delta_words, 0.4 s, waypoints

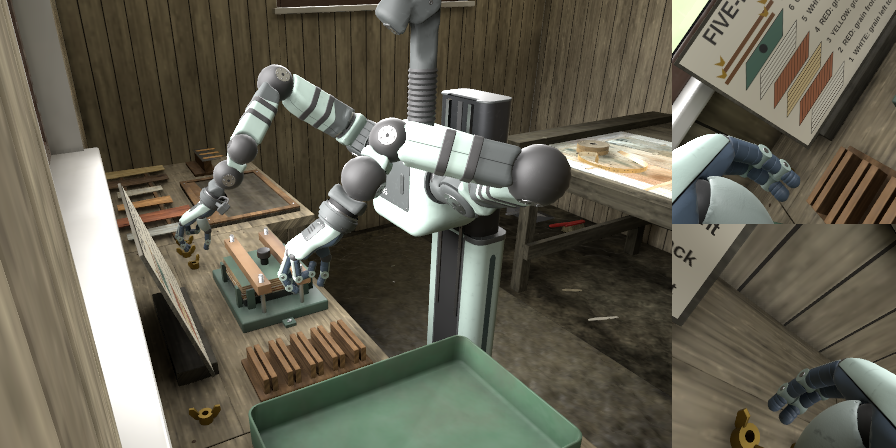R -360 547 1146, 0 100 -1, -100 0 -2, 33, tips 12 17 105, 20 62 106, 5 62 105, -9 34 56. L -60 433 754, 1 100 1, 96 -1 27, 32, tips 13 -17 104, 20 -62 105, 5 -62 105, -8 -34 55. Base. Camera 611, -1 40 92, 100 3 0

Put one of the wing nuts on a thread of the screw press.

R left 13 down 18 away 6 cw 1 open 1t500500500i500500500m500500500r500500500 L right 1 close 1t500500500i499501500m500500500r500500500 B500500500
